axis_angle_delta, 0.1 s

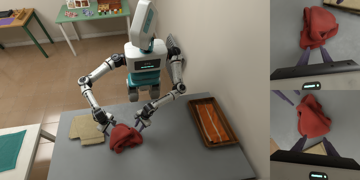R 532 -347 147, 6 7 -100, 82 -58 1, 73. L 528 -135 90, 17 -33 -93, -89 -45 0, 45. Base. Camera 886 -160 1143, -58 4 -82, 12 99 -4

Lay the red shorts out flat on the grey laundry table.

right position: -1.4 -0.2 -2.2; rotation: 0.12 -0.02 0.99 9.1; gripper: 6.5
left position: -0.7 -1.0 -1.0
base: 0.0 0.0 0.0
